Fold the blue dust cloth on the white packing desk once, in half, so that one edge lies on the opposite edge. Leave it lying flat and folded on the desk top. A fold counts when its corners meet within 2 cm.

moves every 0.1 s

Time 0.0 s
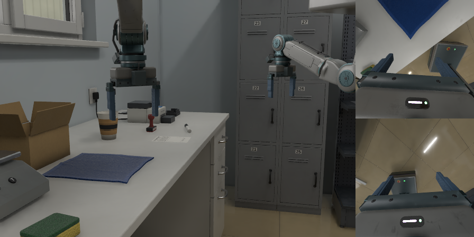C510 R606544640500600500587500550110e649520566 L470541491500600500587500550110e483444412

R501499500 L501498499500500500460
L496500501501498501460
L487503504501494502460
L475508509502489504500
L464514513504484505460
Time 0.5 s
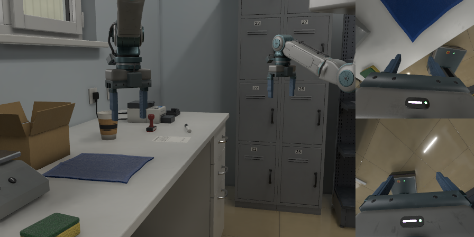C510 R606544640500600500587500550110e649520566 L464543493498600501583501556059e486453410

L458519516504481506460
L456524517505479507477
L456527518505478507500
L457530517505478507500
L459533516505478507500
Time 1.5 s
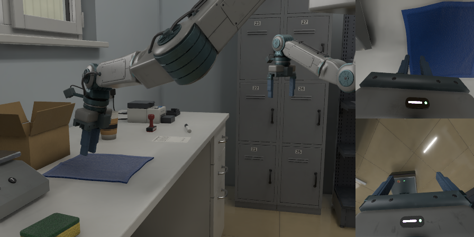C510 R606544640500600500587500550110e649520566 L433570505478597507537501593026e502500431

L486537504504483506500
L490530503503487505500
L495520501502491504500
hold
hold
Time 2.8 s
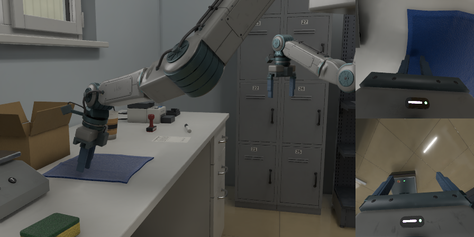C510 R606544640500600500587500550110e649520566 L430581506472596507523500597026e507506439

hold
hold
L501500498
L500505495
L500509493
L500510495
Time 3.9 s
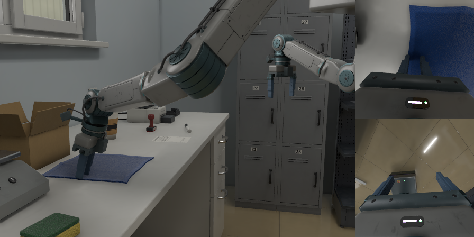C510 R607544640500600500587500550110e649520566 L430585505471596507523500597026e508507440

L501502499
L501501499500500500500
hold
hold
L502501500500500500493
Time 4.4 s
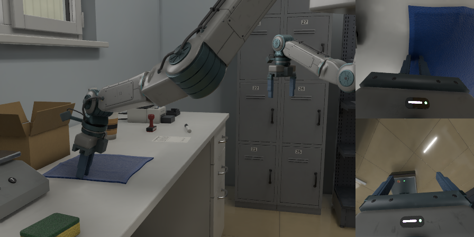C510 R606544640500600500587500550110e649520566 L429585505471596507523500597013e508507440

hold
L502501500500500500495
hold
L501501499500500500497
hold
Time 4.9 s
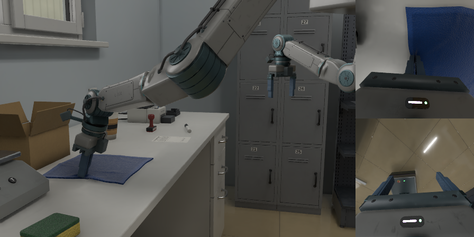C510 R606544640500600500587500550110e649520566 L430585505471595507523500597004e508507440

hold
hold
L501501499500500500497
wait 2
L501495500
L502491501499500499500
L502488503
L503486506
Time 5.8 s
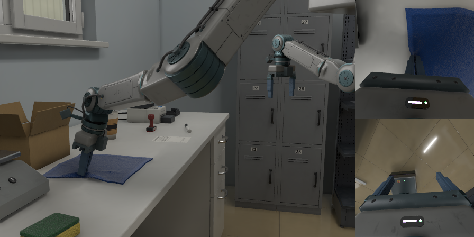C510 R606544640500600500587500550110e649520566 L430583505472596506523500597003e507507439

L504485510
L504485514
L505487517
L505489520
L506491524
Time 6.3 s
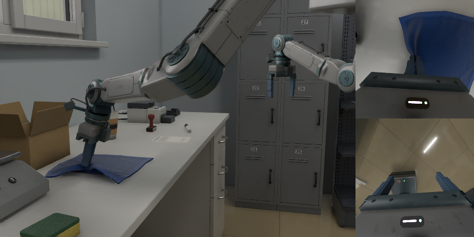C510 R606544640500600500587500550110e649520566 L431578511472596506523500597003e507507442

L507494527
L508495531
L509497536
L510498541499500501500
L511498545498500501500
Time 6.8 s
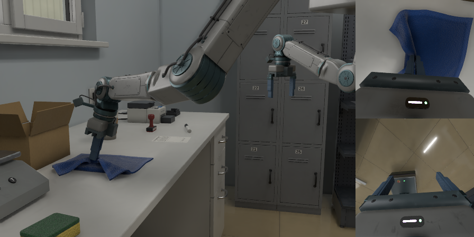C510 R606544640500600500587500550110e649520566 L434577525472596506523501597003e509512453

L511498548495500502500
L511498548492500502500
L511499546489500503500
L511500542487500503500
L510503537485500503500
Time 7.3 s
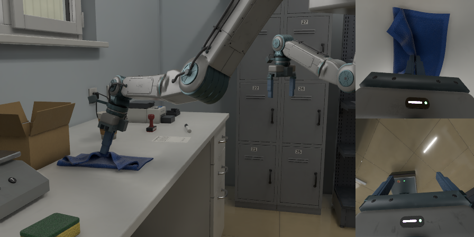C510 R606544640500600500587500550110e649520566 L438578543469595494522514596003e515515476

L508504533485500503500
L507505527485500503500
L506505521486500504500
L505503513490500503500
hold
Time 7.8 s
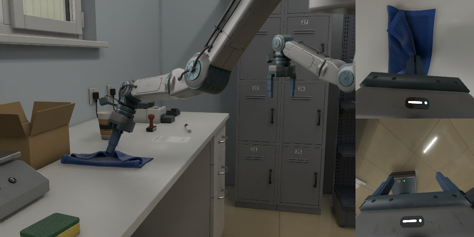C510 R606544640500600500587500550110e649520566 L441581553465591477521532592003e518512497

hold
hold
hold
R501499499
L500498500499500500527
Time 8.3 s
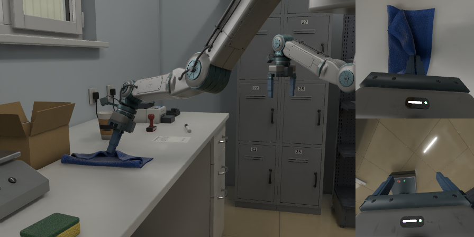C510 R606544640500600500587500550110e649520566 L441581553465590476521533592003e518512498

hold
hold
L502497500
L502496503501500500500
L503493508502500500500
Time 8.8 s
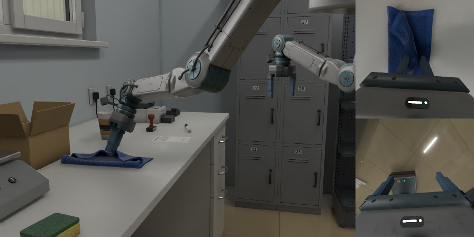C510 R606544640500600500587500550110e649520566 L441580554465590476521533592030e518512499

L504488514505500499500
L506481520508500498500
L508472520510500498520
L510462517512500498500
L511453508512500498540
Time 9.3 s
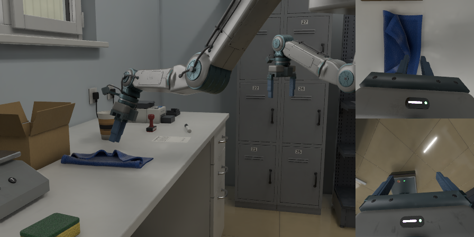C510 R606544640500600500587500550110e649520566 L444571561467593487522521595030e519512498

L512446497512500498540
L513446486511500498540
L513451478509500498540
L511463478507500498540
L508478485
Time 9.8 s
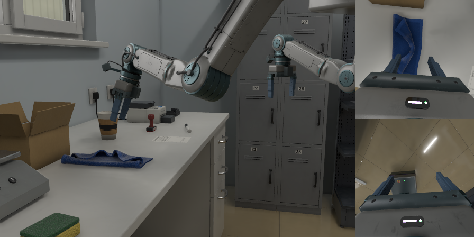C510 R607544640500600500587500550110e649520566 L448552555470595500522508597074e516515483

hold
L503496498
hold
hold
hold
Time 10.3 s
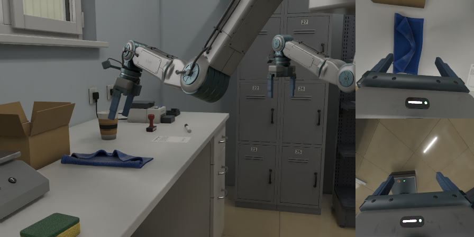C510 R606544640500600500587500550110e649520566 L449551554470595500522507597110e515515480

hold
hold
L499503491500500500460
L497508483501500500460
L496516471502500500460
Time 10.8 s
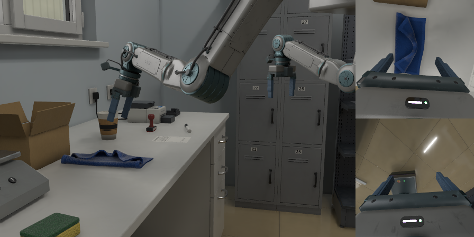C510 R606544640500600500587500550110e649520566 L448553551470595501522506597110e515515478

L495522464503500500500
L495530461503501499500
L495535463503501499500
L496540469
L498544475503500500500
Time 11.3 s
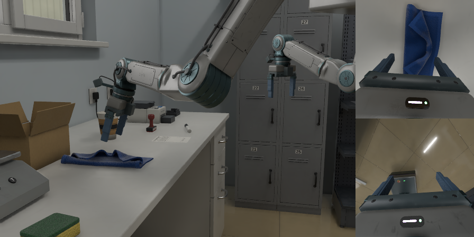C510 R606544640500600500587500550110e649520566 L445566537471596504523502597093e514516462

L499541482502500500460
L500536488502500500460
L501528494501500500460
L502522498501500500460
L503516500501500500476
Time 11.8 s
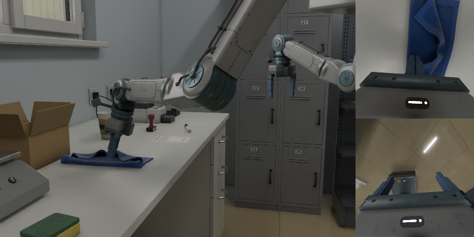C510 R606544640500600500587500550110e649520566 L445580534472596506523500597000e517517459

L505511502
L511505506
L517501510
L522499513
L524497515
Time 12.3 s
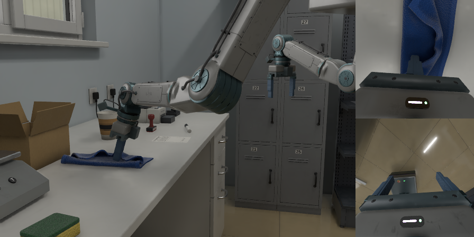C510 R606544640500600500587500550110e649520566 L450582537472596507523500597000e520519461

L524495515
L524493516
L524491515
L525490515
L525490515
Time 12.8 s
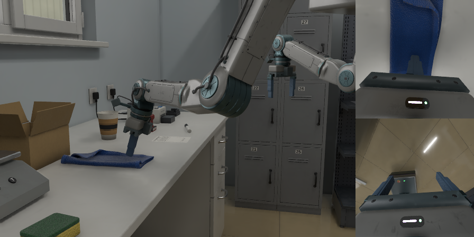C510 R606544640500600500587500550110e649520566 L459580543472596507523500597000e526522464

L524489515
L521484513
L517477510
L511466506
L506460503
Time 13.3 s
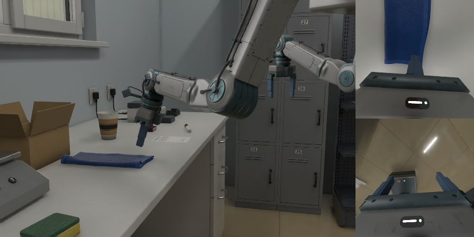C510 R607544640500600500587500550110e649520566 L467572547472596507523500597000e530524467

L502467501
hold
L501492499
hold
hold
hold
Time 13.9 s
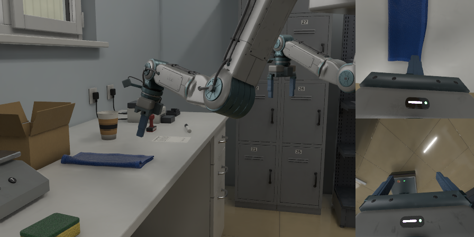C510 R606544640500600500587500550110e649520566 L467565548472596507523500597000e529523466

L503491499500500500540
L506483498500500500540
L510472498500500500540
L513467497500500500540
L513464497500500500540
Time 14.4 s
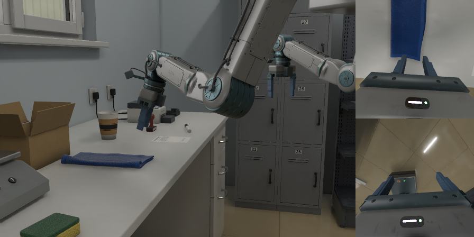C510 R606544640500600500587500550110e649520566 L470557547472596507523500597052e528523466

L512466497500500500540
L510472497500500500540
L508478498500500500529
hold
L503492499
